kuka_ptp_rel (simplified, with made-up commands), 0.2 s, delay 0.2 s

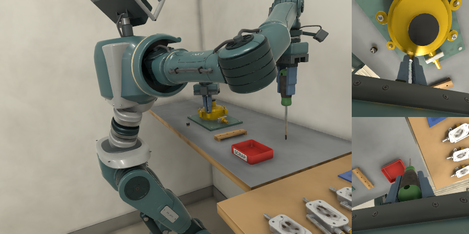R joints 109 90 -87 118 -79 111 -131, 319 -418 229, -2 -1 -100, -32 -95 2, 32. L joints 86 25 -93 113 85 -86 128, 363 39 77, 0 -1 -100, 63 -78 1, 8. Torso joints 399. Base. Camera -234 -866 380, 41 87 -29, 88 -45 -11

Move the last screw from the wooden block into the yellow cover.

R: PTP_REL {A1 0.06, A2 0.10, A3 0.06, A4 0.13, A5 0.05, A6 0.06, A7 0.04}
R: GRIP(0.0)
L: PTP_REL {A1 0.04, A2 0.03, A3 0.01, A4 0.15, A5 -0.01, A6 -0.01, A7 0.12}
L: GRIP(0.0)
